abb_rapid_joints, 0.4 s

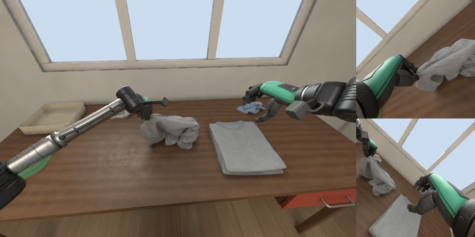R joints 35 103 -31 135 56 -30 49, 461 -271 1145, 41 10 -90, 87 24 43, 52, tips 15 13 124, 21 80 126, 4 80 125, -12 81 122, -28 83 109. L joints 65 28 -64 87 29 -67 51, 631 76 1006, 18 -1 -98, -98 7 -18, 0, tips 14 -46 123, 23 -56 127, 4 -45 124, -13 -47 122, -28 -49 109. Torso joints 330. Base. Head -5 35. Camera 108 -8 1400, 79 -7 -61, -9 -100 0
T_ROB_R: MoveAbsJ [35.2,103.0,-31.3,135.3,56.2,-30.4,49.2], vmax, fine, tool0;
T_ROB_R: g_MoveTo 51.9;
T_ROB_R: Set_thumb [15.0,13.4,124.3];
T_ROB_R: Set_index [20.9,80.3,125.6];
T_ROB_R: Set_middle [3.7,80.5,125.3];
T_ROB_R: Set_ring [-12.4,80.9,121.7];
T_ROB_R: Set_little [-27.7,83.0,109.2];
T_ROB_L: MoveAbsJ [65.0,28.4,-64.5,86.8,29.3,-67.1,51.1], vmax, fine, tool0;
T_ROB_L: g_MoveTo 0.0;
T_ROB_L: Set_thumb [13.7,-46.4,123.4];
T_ROB_L: Set_index [22.6,-56.3,126.9];
T_ROB_L: Set_middle [3.6,-44.5,123.9];
T_ROB_L: Set_ring [-12.7,-46.9,121.6];
T_ROB_L: Set_little [-27.7,-49.1,109.1];
Set_torso [330.1];
Set_base [0.0,0.0,0.0];
Set_head [-5.0,35.1];

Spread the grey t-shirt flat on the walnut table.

T_ROB_R: MoveAbsJ [35.3,103.1,-31.3,135.4,56.2,-30.4,49.3], vmax, fine, tool0;
T_ROB_R: Set_thumb [14.9,13.5,124.3];
T_ROB_R: Set_index [21.1,80.7,125.4];
T_ROB_R: Set_middle [3.7,80.6,125.3];
T_ROB_R: Set_ring [-12.5,80.8,121.8];
T_ROB_R: Set_little [-28.2,82.3,109.8];
T_ROB_L: MoveAbsJ [65.5,30.1,-63.4,90.4,28.3,-68.1,51.9], vmax, fine, tool0;
T_ROB_L: Set_thumb [21.0,-84.7,98.9];
T_ROB_L: Set_index [18.7,-29.1,113.4];
T_ROB_L: Set_middle [5.5,-35.3,118.3];
T_ROB_L: Set_ring [-12.6,-47.4,121.9];
T_ROB_L: Set_little [-27.7,-49.9,109.1];
Set_base [0.0,0.1,0.0];
Set_head [-5.0,35.2];
